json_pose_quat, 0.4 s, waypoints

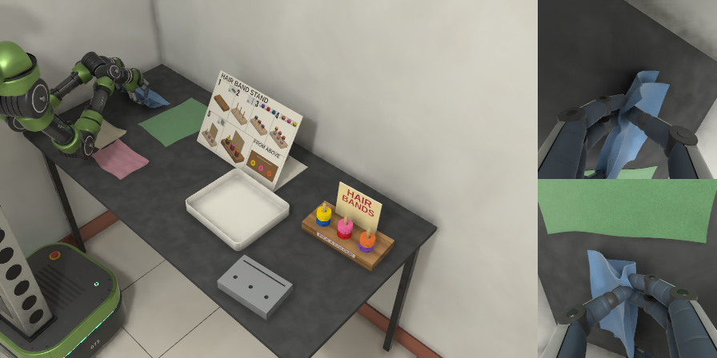R 696 -10 846, 33 -3 -94, -94 8 -33, 0, tips 0 -4 142, 12 9 145, -12 7 145. L 710 116 847, 33 4 -94, 94 12 33, 0, tips 0 4 142, 12 -9 145, -12 -8 145. Base. Camera -586 -1556 2214, 59 42 -69, 58 -82 0
{"right": {"position": [0.696, -0.010, 0.846], "rotation": [0.113, -0.667, 0.727, -0.122], "gripper": 0.000, "thumb": [0.000, -0.004, 0.142], "index": [0.012, 0.009, 0.145], "middle": [-0.012, 0.007, 0.145]}, "left": {"position": [0.710, 0.116, 0.847], "rotation": [0.111, 0.653, 0.739, 0.123], "gripper": 0.000, "thumb": [0.000, 0.004, 0.142], "index": [0.012, -0.009, 0.145], "middle": [-0.012, -0.008, 0.145]}, "base": [0.000, 0.000, 0.000]}

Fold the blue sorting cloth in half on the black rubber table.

{"right": {"position": [0.666, -0.006, 0.823], "rotation": [0.137, -0.662, 0.722, -0.149], "thumb": [0.000, 0.008, 0.135], "index": [0.012, -0.004, 0.140], "middle": [-0.012, -0.004, 0.140]}, "left": {"position": [0.680, 0.120, 0.824], "rotation": [0.136, 0.648, 0.733, 0.153], "thumb": [0.000, -0.007, 0.136], "index": [0.012, 0.004, 0.140], "middle": [-0.012, 0.004, 0.140]}}
